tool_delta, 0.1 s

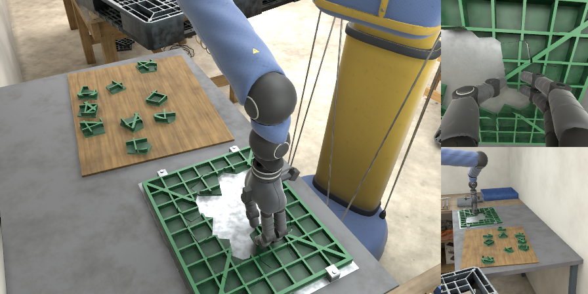R 92 724 551, 0 100 -1, 44 -1 -90, 25, tips 0 -27 176, 15 20 178, -15 21 178. Base. Camera 754, 0 65 76, 100 0 0

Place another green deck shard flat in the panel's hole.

R500500500500500500506t500496500i500505500m500504500 B500500500
